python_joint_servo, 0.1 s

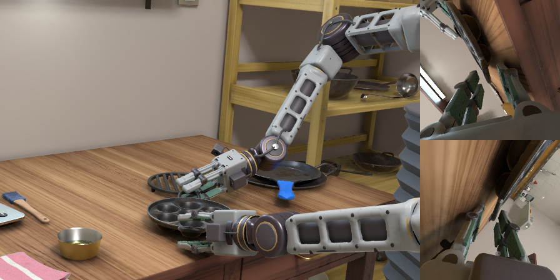R joints 66 74 -114 106 -62 -31 36, 590 -356 37, 90 27 -34, 24 35 90, 31. L joints 55 28 -92 82 -125 -4 -95, 628 -100 39, 48 -83 -30, 1 35 -94, 38. Torso joints 346. Camera 881 1061 499, -22 -95 -23, -97 21 8
right.servo_j([1.157, 1.299, -1.996, 1.845, -1.085, -0.546, 0.629])
right.gripper.move(0.031)
left.servo_j([0.958, 0.490, -1.599, 1.424, -2.176, -0.070, -1.664])
left.gripper.move(0.038)
torso.move(0.346)

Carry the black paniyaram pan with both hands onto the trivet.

right.servo_j([1.155, 1.276, -1.990, 1.823, -1.073, -0.544, 0.626])
left.servo_j([0.959, 0.471, -1.602, 1.402, -2.175, -0.072, -1.663])
